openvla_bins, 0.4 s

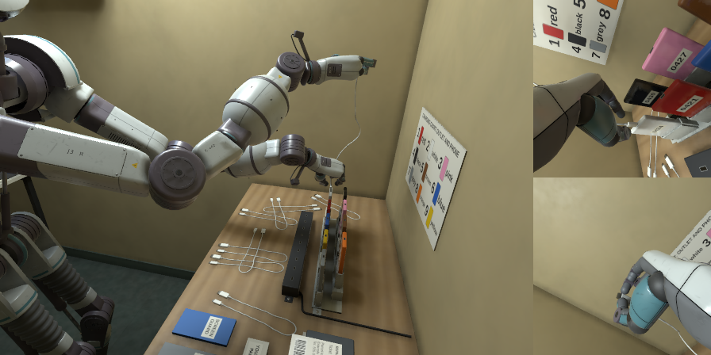R 290 -353 947, 63 -32 71, 78 28 -56, 2, tips 25 42 134, 27 73 135, 9 56 78. L 246 19 1162, 22 44 87, -98 7 21, 10, tips 21 -37 153, 23 -79 155, 9 -55 93. Base. Camera 718, 2 -90 -44

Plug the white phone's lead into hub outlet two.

128 128 128 128 128 128 1 128 128 128 128 128 128 128 128 128 101 121 114 110 131 121 46 128 132 128 128 125 128 128 128 128 128 128 128
